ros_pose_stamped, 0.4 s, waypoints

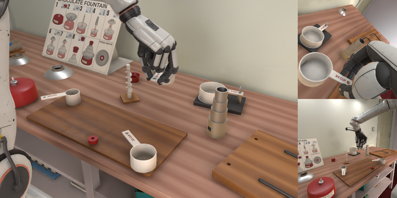R 601 -27 161, -2 4 -100, 20 -98 -5, 17, tips 21 48 176, 33 86 178, 9 86 178, -14 61 80, -31 59 72. Base. Camera -107 -448 553, 73 46 -50, 53 -85 0
pose: {position: {x: 0.6007, y: -0.0269, z: 0.1613}, orientation: {x: -0.995, y: -0.099, z: 0.006, w: 0.022}}
gripper: {position: 0.0170}
thumb: {thumb_x: 0.0206, thumb_y: 0.0476, thumb_z: 0.1757}
index: {index_x: 0.0332, index_y: 0.0855, index_z: 0.1775}
middle: {middle_x: 0.0092, middle_y: 0.0862, middle_z: 0.1775}
ring: {ring_x: -0.0142, ring_y: 0.0606, ring_z: 0.0797}
little: {little_x: -0.0311, little_y: 0.0594, little_z: 0.0723}
base: {forward: 0.0000, left: 0.0000, turn_left: 0.000}

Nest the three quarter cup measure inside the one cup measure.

pose: {position: {x: 0.6410, y: -0.0691, z: 0.1624}, orientation: {x: -0.950, y: -0.311, z: -0.006, w: 0.026}}
gripper: {position: 0.0021}
thumb: {thumb_x: 0.0213, thumb_y: 0.0635, thumb_z: 0.1707}
index: {index_x: 0.0327, index_y: 0.0777, index_z: 0.1757}
middle: {middle_x: 0.0083, middle_y: 0.0786, middle_z: 0.1740}
ring: {ring_x: -0.0149, ring_y: 0.0606, ring_z: 0.0800}
little: {little_x: -0.0305, little_y: 0.0594, little_z: 0.0724}
